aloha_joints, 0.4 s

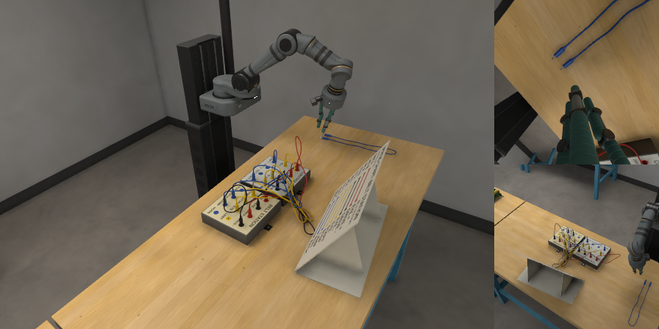R joints 12 -20 42 78 -145 -88 110, 572 58 101, -26 12 -96, 95 19 -23, 24. Torso joints 764. Base. Camera 1163 -1201 832, -53 64 -56, 79 61 -5
[0.218, -0.349, 0.739, 1.356, -2.532, -1.543, 1.915, 0.19, 0.764, 0.000, 0.000, 0.000]

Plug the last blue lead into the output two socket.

[-0.090, -0.129, 1.113, 0.756, -2.453, -1.959, 2.279, 0.19, 0.764, 0.000, 0.000, 0.000]
